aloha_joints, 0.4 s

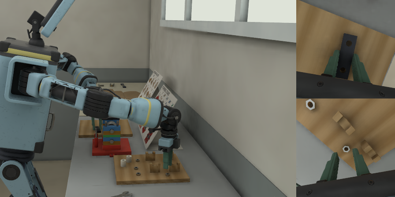R joints 91 51 -94 67 88 -77 -125, 541 -437 68, -1 -1 -100, 62 78 -2, 31. L joints 102 62 -123 121 -96 45 -33, 345 235 32, 1 -34 -94, -100 -1 -1, 28. Torso joints 501. Base. Camera 70 -1742 648, 27 94 -22, 96 -27 3
[1.778, 1.075, -2.144, 2.110, -1.682, 0.784, -0.577, 0.25, 1.587, 0.885, -1.633, 1.167, 1.534, -1.349, -2.177, 0.28, 0.501, 0.000, 0.000, 0.000]

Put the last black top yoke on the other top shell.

[1.838, 1.112, -2.111, 2.158, -1.631, 0.853, -0.582, 0.14, 1.587, 0.887, -1.633, 1.169, 1.534, -1.349, -2.176, 0.28, 0.501, 0.000, 0.000, 0.000]
